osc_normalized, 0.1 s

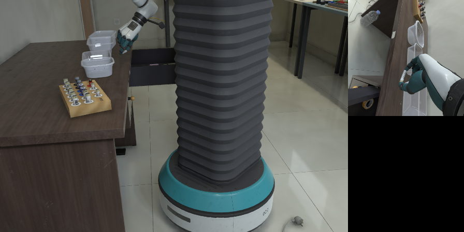R 166 -412 776, 13 -49 -86, 94 33 -5, 25, tips 15 19 124, 15 73 125, 7 44 64, -10 43 57, -22 42 52. Base. Camera 1106 797 1141, -65 -63 -42, -68 73 -3

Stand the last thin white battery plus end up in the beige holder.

[-0.099, -0.074, 0.002, -0.066, 0.025, -0.243, 0.80, -0.002, 0.008, 0.000, 0.002, -0.011, -0.001, 0.000, 0.000, 0.000, 0.000, 0.000, 0.000, 0.000, 0.000, 0.000, 0.000, 0.000, 0.000]
